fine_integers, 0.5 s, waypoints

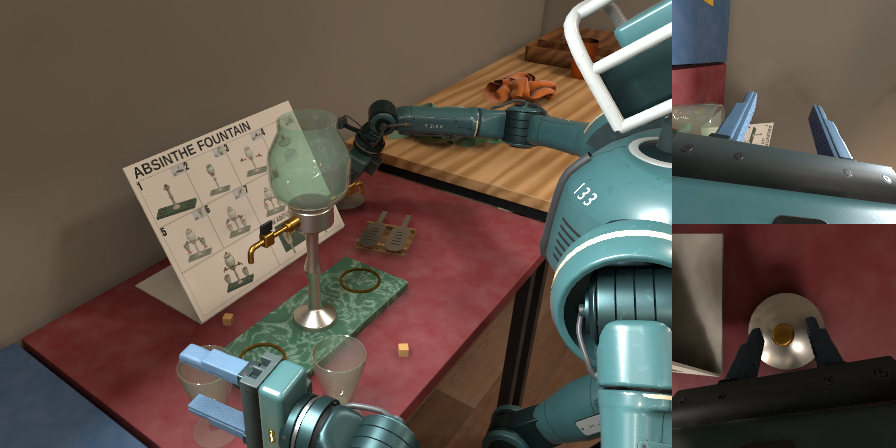R 634 -362 41, 44 0 -90, 0 -100 0, 50. L 465 463 239, 100 -9 1, -1 0 100, 62. Base. Camera 144 844 709, 34 -79 -51, -92 -38 -1
63389,-36195,4057,30604,44,7049,4977,46501,46343,23913,12458,11334,11487,6177,0,0,0

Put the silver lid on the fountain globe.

63384,-36224,4123,30600,51,6930,94,46499,46346,23914,12479,11318,11499,6177,-19,8,-2
